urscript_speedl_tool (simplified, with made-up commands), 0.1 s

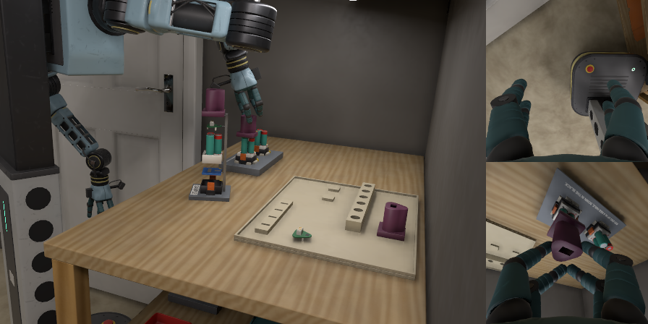R 39 204 1225, 34 94 7, -20 0 98, 36, tips 19 -26 131, 19 27 131, -19 7 126, -19 -7 126. L -475 636 1428, 0 100 0, 64 0 -77, 112, tips 19 66 131, 19 -66 131, -19 -66 131, -19 66 131. Base. Camera 1224, 1 27 96, 100 -5 0

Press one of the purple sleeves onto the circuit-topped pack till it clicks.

right: speedl(in_tool([0.004, 0.003, 0.018, 0.00, 0.00, 0.00]), a=5)
right: rq_move(207)
right: set_thumb([0.000, 0.000, 0.000])
right: set_index([0.000, 0.000, 0.000])
right: set_middle([0.000, 0.000, 0.000])
right: set_ring([0.000, 0.000, 0.000])
left: speedl(in_tool([0.000, 0.000, 0.000, 0.00, 0.00, 0.00]), a=5)
left: rq_move(0)
left: set_thumb([0.000, 0.000, 0.000])
left: set_index([0.000, 0.000, 0.000])
left: set_middle([0.000, 0.000, 0.000])
left: set_ring([0.000, 0.000, 0.000])
set_base([0.000, 0.000, 0.00])
